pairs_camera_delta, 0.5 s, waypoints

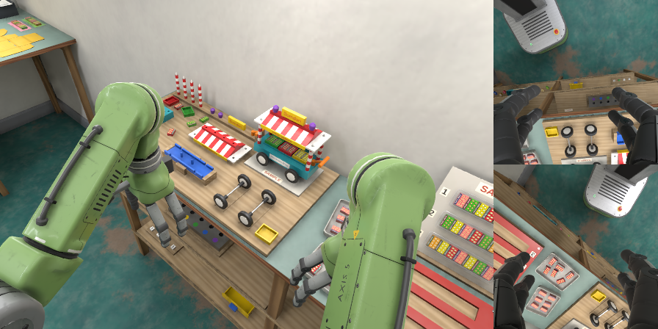R 154 211 550, -4 72 69, -100 0 -6, 124, tips 18 -70 147, 18 70 147, -18 70 147, -18 -70 147. L -177 104 643, -4 72 69, -67 -53 52, 98, tips 18 57 147, 18 -57 147, -18 -57 147, -18 57 147. Base. Camera 732, 4 -72 -69

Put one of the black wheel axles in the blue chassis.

R: position x=+0 y=+0 z=+0 rotation rx=-0.1 ry=+0.1 rz=+0.0 grip=-1 thumb thumb_x=+0 thumb_y=+1 thumb_z=+0 index index_x=+0 index_y=+0 index_z=-1 middle middle_x=+0 middle_y=+0 middle_z=-1 ring ring_x=+0 ring_y=+0 ring_z=-1 | L: position x=+0 y=+0 z=+0 rotation rx=+0.0 ry=-0.3 rz=-0.5 grip=+1 thumb thumb_x=+0 thumb_y=-1 thumb_z=+1 index index_x=+0 index_y=+0 index_z=+0 middle middle_x=+0 middle_y=+0 middle_z=+0 ring ring_x=+0 ring_y=+0 ring_z=+0 | base forward=+70 left=+114 turn_left=-4.5
